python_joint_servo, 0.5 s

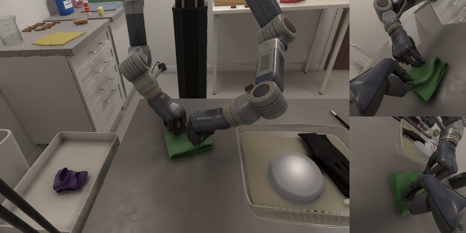R joints -9 24 -4 79 31 -79 -52, 501 -22 786, 0 0 -100, 42 91 0, 0, tips 16 42 122, 23 56 124, 6 55 124, -10 40 61, -21 40 55. L joints 15 58 -59 31 105 -80 -102, 568 50 808, -1 -32 -95, 18 93 -31, 0, tips 14 -38 125, 24 -49 125, 6 -47 126, -10 -43 56, -22 -42 51. Torso joints 570. Base. Camera 1062 78 1267, -79 -14 -60, -11 99 -8
right.servo_j([-0.158, 0.418, -0.062, 1.379, 0.533, -1.386, -0.904])
right.gripper.move(0.000)
right.move_thumb(0.016, 0.042, 0.122)
right.move_index(0.023, 0.056, 0.124)
right.move_middle(0.006, 0.055, 0.124)
right.move_ring(-0.010, 0.040, 0.061)
right.move_little(-0.021, 0.040, 0.055)
left.servo_j([0.270, 1.017, -1.027, 0.549, 1.829, -1.394, -1.784])
left.gripper.move(0.000)
left.move_thumb(0.014, -0.038, 0.125)
left.move_index(0.024, -0.049, 0.125)
left.move_middle(0.006, -0.047, 0.126)
left.move_ring(-0.010, -0.043, 0.056)
left.move_little(-0.022, -0.042, 0.051)
torso.move(0.570)
base.move(0.000, 0.000, 0.000)

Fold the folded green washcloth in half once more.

right.servo_j([-0.158, 0.417, -0.062, 1.377, 0.532, -1.385, -0.904])
right.gripper.move(0.004)
right.move_thumb(0.015, 0.038, 0.124)
right.move_index(0.023, 0.057, 0.125)
right.move_middle(0.006, 0.055, 0.125)
right.move_ring(-0.010, 0.041, 0.063)
right.move_little(-0.021, 0.040, 0.056)
left.servo_j([0.303, 1.002, -1.024, 0.572, 1.826, -1.411, -1.790])
left.move_thumb(0.020, -0.076, 0.105)
left.move_index(0.018, -0.031, 0.117)
left.move_middle(0.003, -0.030, 0.114)
left.move_little(-0.021, -0.042, 0.051)
